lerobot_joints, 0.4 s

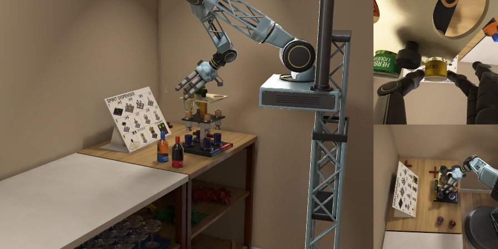R joints -14 55 -62 133 -55 -67 -36, 615 -296 315, 69 -6 -72, 10 99 2, 53, tips 0 -39 176, 30 95 176, 0 37 177, -30 95 176. Torso joints 708. Base. Camera -183 2366 827, 28 -93 -24, -96 -29 1
{"j1.pos": -14.2, "j2.pos": 54.9, "j3.pos": -62.4, "j4.pos": 133.5, "j5.pos": -54.7, "j6.pos": -67.2, "j7.pos": -36.2, "grip.pos": 35, "thumb_x.pos": 0.0, "thumb_y.pos": -39.3, "thumb_z.pos": 175.6, "index_x.pos": 30.3, "index_y.pos": 94.9, "index_z.pos": 176.2, "middle_x.pos": 0.0, "middle_y.pos": 37.3, "middle_z.pos": 177.3, "ring_x.pos": -30.3, "ring_y.pos": 95.3, "ring_z.pos": 176.0, "t1.pos": 707.6, "forward.pos": 0.0, "left.pos": 0.0, "turn_left.pos": 0.0}

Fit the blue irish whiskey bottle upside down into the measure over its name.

{"j1.pos": -24.8, "j2.pos": 54.2, "j3.pos": -73.2, "j4.pos": 132.4, "j5.pos": -65.9, "j6.pos": -62.4, "j7.pos": -47.0, "grip.pos": 43, "thumb_x.pos": 0.0, "thumb_y.pos": -45.5, "thumb_z.pos": 175.6, "index_x.pos": 30.3, "index_y.pos": 121.9, "index_z.pos": 159.8, "middle_x.pos": 0.0, "middle_y.pos": 43.7, "middle_z.pos": 177.6, "ring_x.pos": -30.3, "ring_y.pos": 122.3, "ring_z.pos": 159.5, "t1.pos": 707.4, "forward.pos": 0.0, "left.pos": 0.0, "turn_left.pos": 0.0}
